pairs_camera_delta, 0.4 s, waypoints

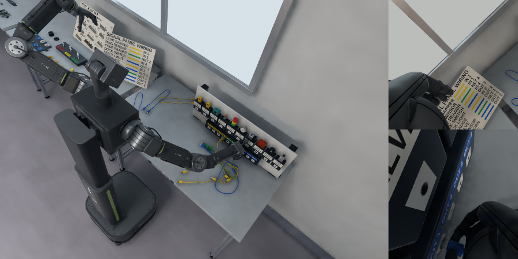R 268 134 1626, -16 -30 94, 44 83 33, 2, tips 13 29 90, 15 49 92, 5 38 53, -8 36 47, -19 36 43. L -559 -541 1328, -13 60 79, -65 55 -52, 81, tips 13 10 103, 18 -89 104, 3 -90 105, -11 -90 102, -24 -88 86. Base. Camera 1390, 13 -60 -79

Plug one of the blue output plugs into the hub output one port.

R: position x=+0 y=-2 z=+1 grip=-2 thumb thumb_x=+2 thumb_y=+0 thumb_z=-1 index index_x=+0 index_y=+0 index_z=-2 middle middle_x=+0 middle_y=+0 middle_z=+5 ring ring_x=+0 ring_y=-1 ring_z=+3 little little_x=+1 little_y=-3 little_z=+3 | L: position x=+1 y=-1 z=+1 rotation rx=+0.0 ry=+0.0 rz=+0.0 | base forward=+0 left=+0 turn_left=+0.0
